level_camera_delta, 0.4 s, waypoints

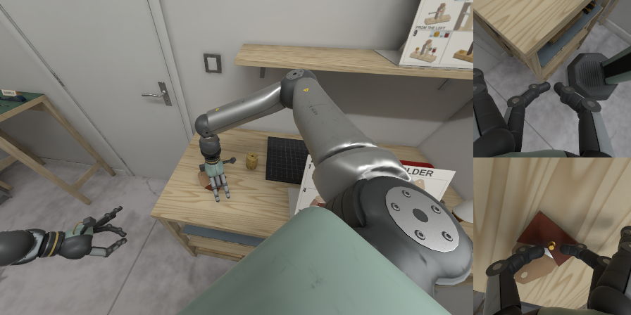R -93 613 420, 1 100 0, 37 0 -93, 22, tips 0 -20 129, 23 102 129, 0 19 131, -23 102 129. L -394 584 165, 55 77 31, 48 1 -88, 5, tips 0 12 145, 23 -102 129, 0 -10 146, -23 -103 129. Base. Head -35 47. Camera 632, 0 73 68, 100 0 0

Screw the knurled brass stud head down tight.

R500501501499395500501t500500499i500500500m500499500r500500500 L500500500500499500501t500500500i500499500m500500500r500500501 B500500500
